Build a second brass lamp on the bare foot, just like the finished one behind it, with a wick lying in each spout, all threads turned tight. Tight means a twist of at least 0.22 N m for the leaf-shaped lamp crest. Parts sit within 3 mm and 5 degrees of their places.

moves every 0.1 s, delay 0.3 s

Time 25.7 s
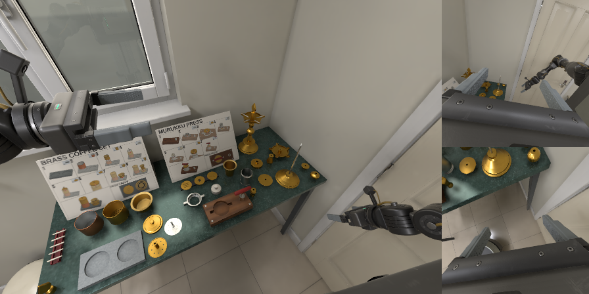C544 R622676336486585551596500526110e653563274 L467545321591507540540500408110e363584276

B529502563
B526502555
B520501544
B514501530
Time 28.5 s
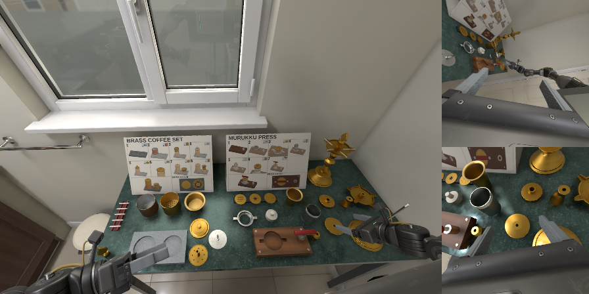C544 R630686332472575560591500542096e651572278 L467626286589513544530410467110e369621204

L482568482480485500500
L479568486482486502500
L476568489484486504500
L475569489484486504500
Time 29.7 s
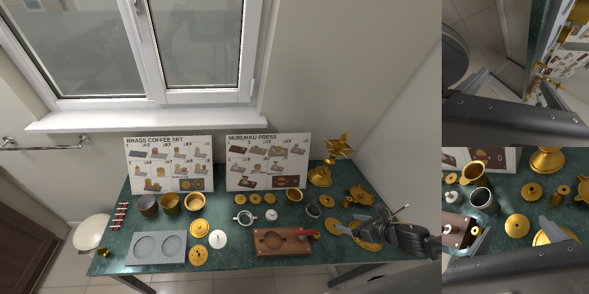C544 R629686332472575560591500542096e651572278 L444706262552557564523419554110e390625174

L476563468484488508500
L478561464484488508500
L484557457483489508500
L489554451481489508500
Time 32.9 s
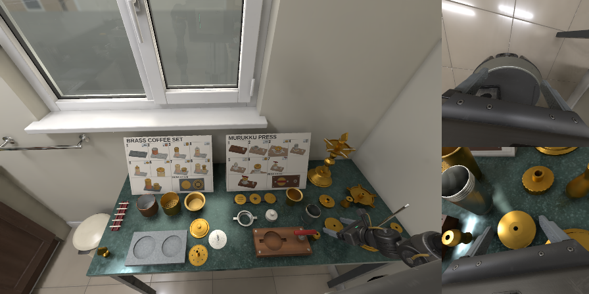C544 R626705336472575560591500542096e642591286 L425780205500599511500489599110e427648199

R500500500500500500460
R500500500500500500460
R500500500500500500460
R500500500500500500460
R500500500500500500490
R500492498500500500490
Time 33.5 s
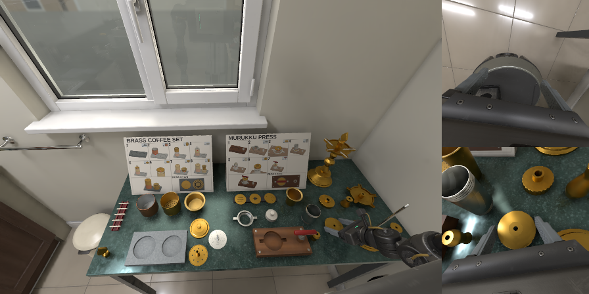C544 R626706336472575560591500542079e642591286 L425780205500599511500489599110e427648198

R502478496500500500490
R504461495500504500500
R506448494500511500500
R507444494501518500500
R509447495501523500500
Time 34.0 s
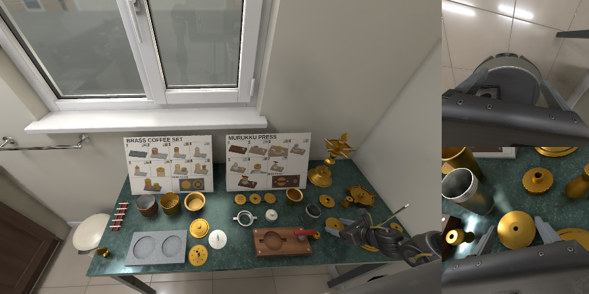C544 R626702335473576559591500542079e644588285 L425780205500599511500489599110e427647198

R509451496500526501500
R510452497500527501500
R510452496500528500500
R509451495501528500500
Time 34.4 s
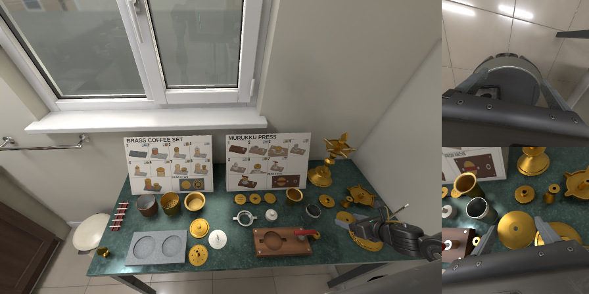C544 R630682333487576564598499520079e652569276 L425780205500599511500489599110e427648199

R509451494501527500500
R509453495500527500500
R508457495500525500500
R507464496500521500500
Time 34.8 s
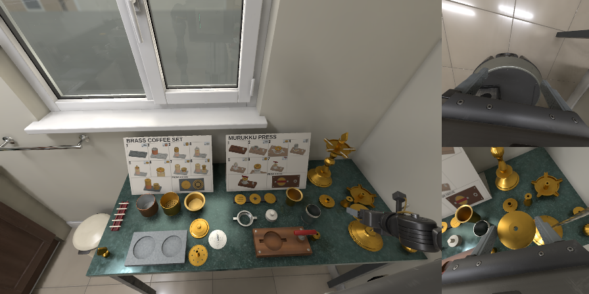C544 R634662331512576564598500481079e655556265 L425780205500599511500489599110e426647198

R507470496500519500500
R510474494500518500500e499498515
R515478490500519500500e498501519
R518484487500519499500e497505519 Le500500498
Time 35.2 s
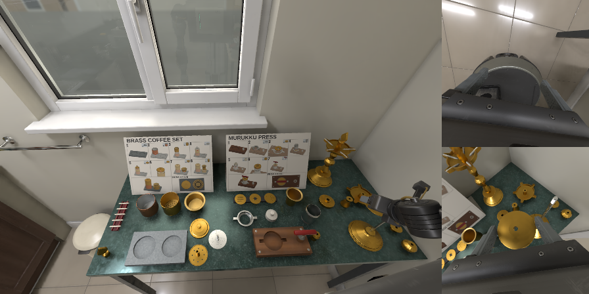C544 R637645329533576556586500449079e656549259 L425780205500599511500489599110e427648199

R516491488500515499500
R512497491500510499500
hold
hold
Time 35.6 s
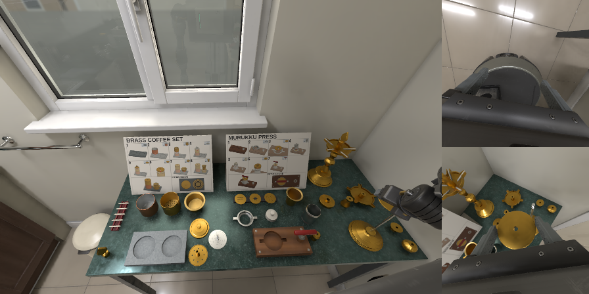C544 R642636325546576546571501429079e656548264 L425780205500599511500489599110e426647197

hold
hold
hold
hold
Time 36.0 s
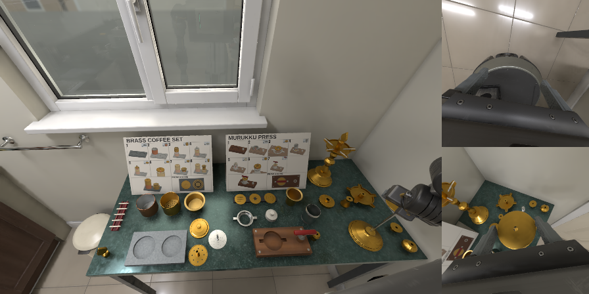C544 R645635323550575542564500423079e655550266 L425780205500599511500489599110e426647198

hold
R512500502
R525500506
R531500507
R527500506
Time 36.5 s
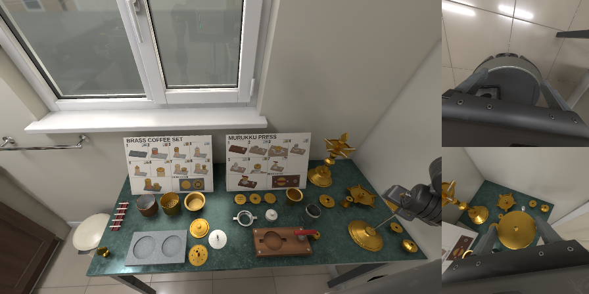C544 R645635323550575542564500423079e655550266 L425780205500599511500489599110e427647198

R520501505
R512504503
R505508502
R501513500
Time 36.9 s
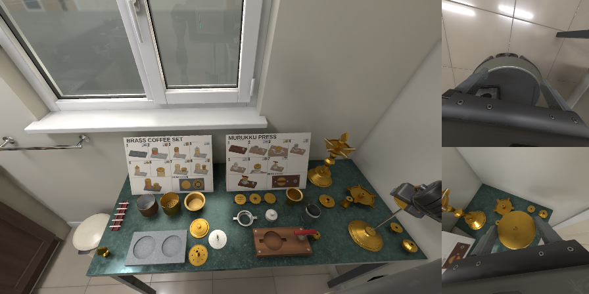C544 R656636326550576542564500423079e656544259 L425780205500599511500489599110e426647198

R499523499
R499534499
R500545499
R500551499
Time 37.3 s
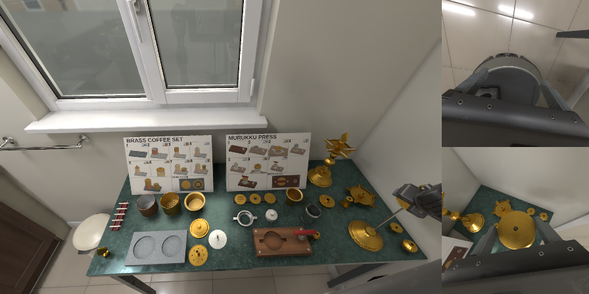C544 R659640327550576542564500423079e656544259 L425780205500599511500489599110e427647198

R499553499
R499555499
R499554499
R499551499
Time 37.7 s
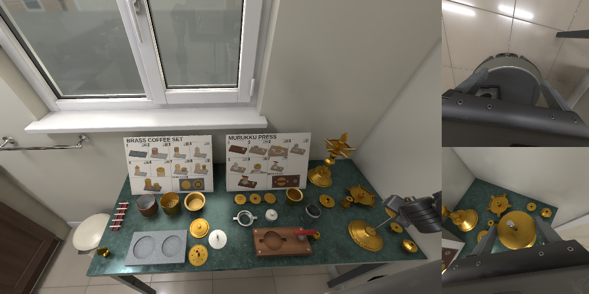C544 R659657327550575542564500423079e655553266 L425780205500599511500489599110e427647198

R499546498
R499539498
R499528499
R499519499e493515509
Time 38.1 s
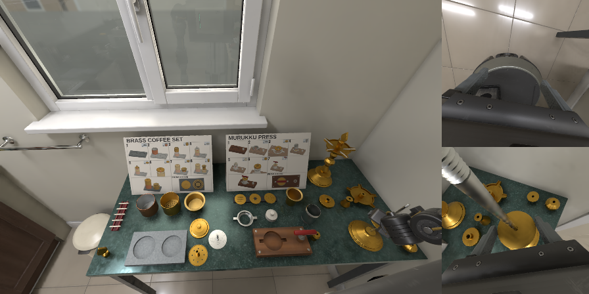C544 R659679327550575542564500423079e652568275 L425780205500599511500489599110e427647198

R499510499
R499505499
L500500500
hold
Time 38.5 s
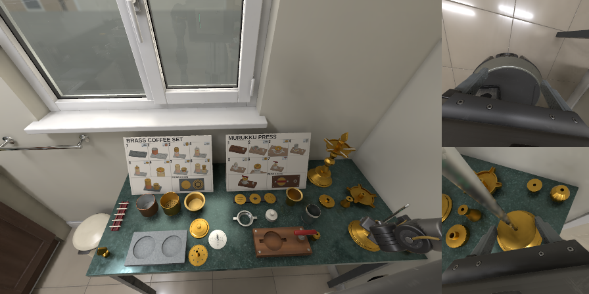C544 R659693327550575542564500423079e649579280 L425780205500599511500489599110e427647198

hold
hold
R500502499500500501513
hold
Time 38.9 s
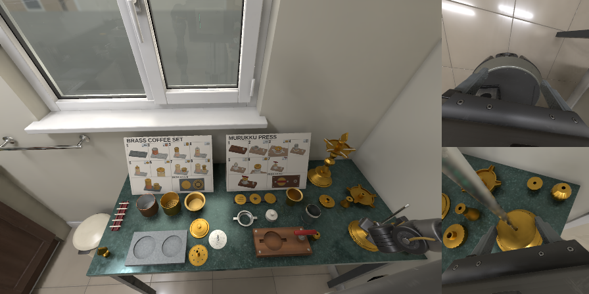C544 R659694327551575542564500423079e648580281 L426780205500599511500489599110e427647198

hold
R500501500
R498499499
R489495492
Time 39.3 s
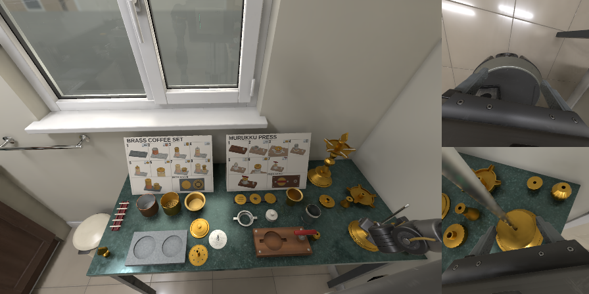C544 R659694326550576542564500423092e648580281 L426780205500599511500489599110e427648199

R479490484
R470486477500501500500
R465484478500502499500
R467487492500505499500
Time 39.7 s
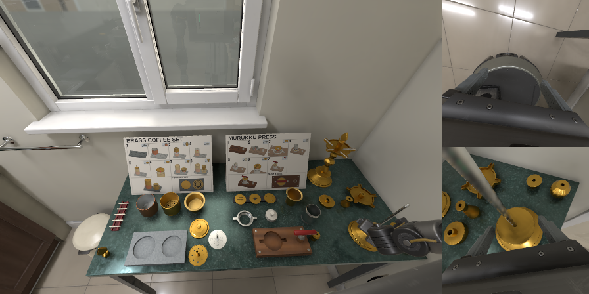C544 R656693324550576542564501423092e648580280 L425780205500599511500489599110e427647198

R472490510500507500500
R477492523501508500500
R488493537501510499500
R500495550501512498500
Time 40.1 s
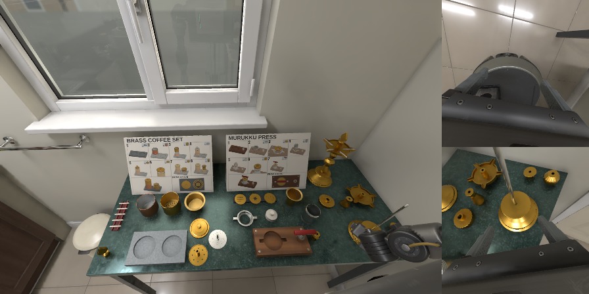C544 R644688319552575540561500420092e649578280 L425780205500599511500489599110e427648199

R511496557500514498500
R515498557500514498500e476519532
R516499550500512499500e477513529
R515499542500510499500
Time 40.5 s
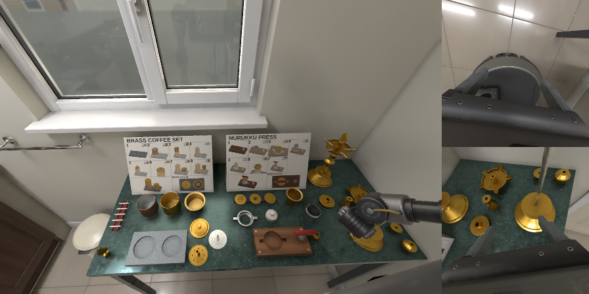C544 R640685335558574533549501413092e644585287 L425780205500599511500489599110e427647198

R514499533500508499500
R511499525501506499500
R507499517501504499500
R504499510
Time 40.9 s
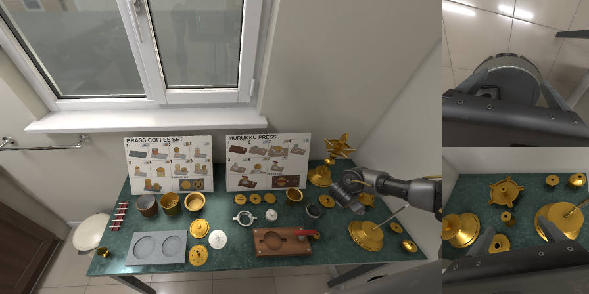C544 R646685353564573523535500406092e635591298 L425780205500599511500489599110e427647198

R501500504500501500500
hold
hold
hold
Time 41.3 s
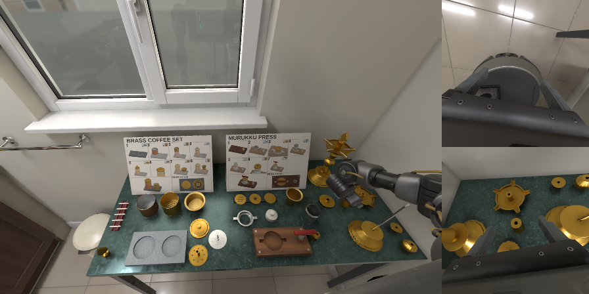C544 R649685360566573521530500405092e631593303 L425780205500599511500489599110e427647198

R504510501500500500472
R507521502
R509529503
R508530503
R507529503
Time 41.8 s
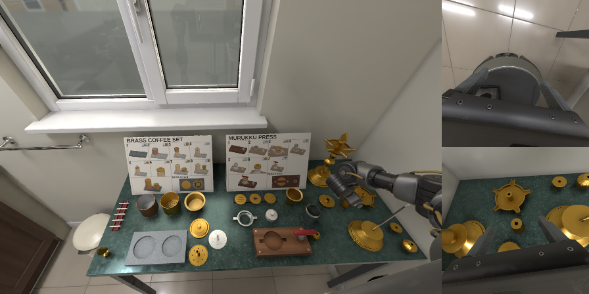C544 R650687360566573520530500405090e630594303 L425780205500599511500489599110e427647198

R505524502
R503518501
R501512500
R500506500
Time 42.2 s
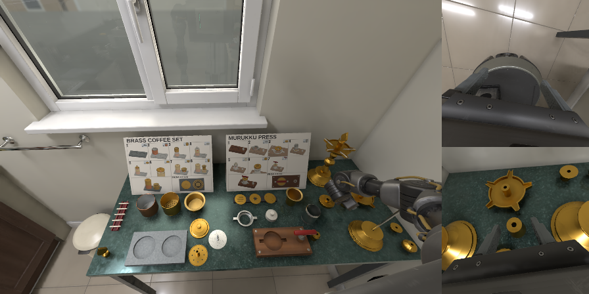C544 R653699361566573520530500404064e624600304 L425780205500599511500489599110e427647198

hold
hold
hold
R497488499
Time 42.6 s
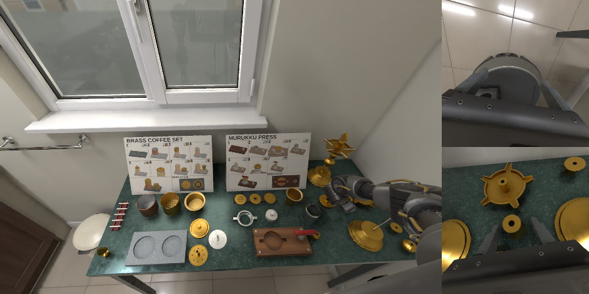C544 R654704362565573520530500405064e621604305 L425780205500599511500489599110e427647198

R495476498
R493465498
R492463498
R491462498
R492467498
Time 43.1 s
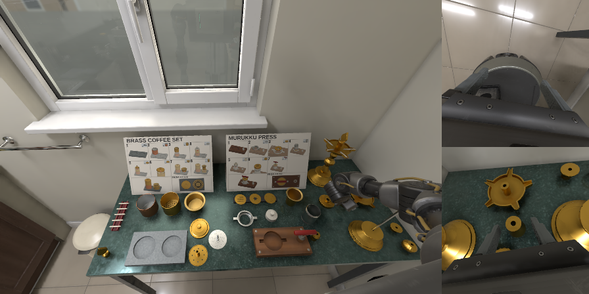C544 R653698361565573521530500405064e624601304 L425780205500599511500489599110e427647198

R494473498
R496480499
R498487499
R499493500
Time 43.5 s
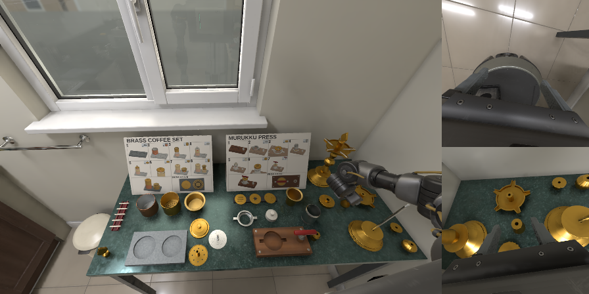C544 R649683360565573521530500405064e631594302 L425780205500599511500489599110e427647198

hold
hold
hold
R503513501
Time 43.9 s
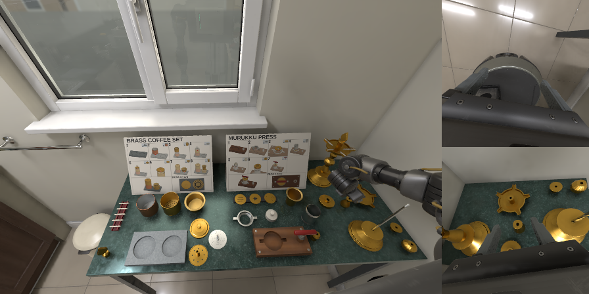C544 R648679360565573521530500405064e632591302 L425780205500599511500489599110e427647198

R506527501e492510504
R509537502
R510538503
R509538502
R508535502
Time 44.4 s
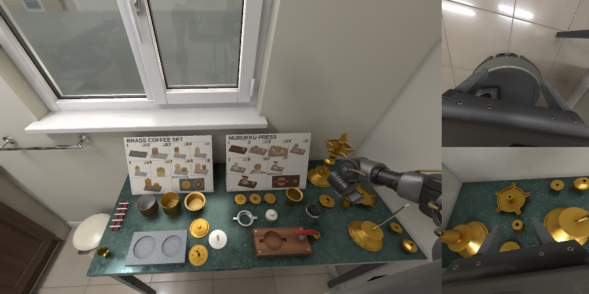C544 R650684360566573520530500404064e631593303 L425780205500599511500489599110e427647198

R505526501
R502517500
R500509500
hold
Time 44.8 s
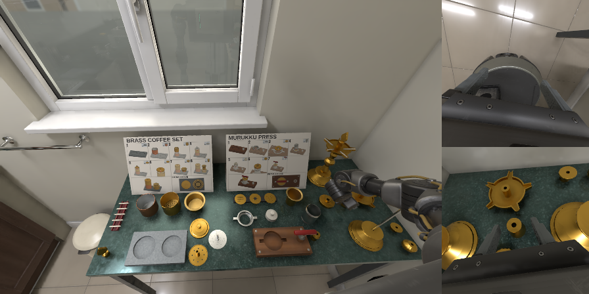C544 R653699361566573520529500404064e624601305 L425780205500599511500489599110e426647197

hold
R499500500500500499500
hold
hold
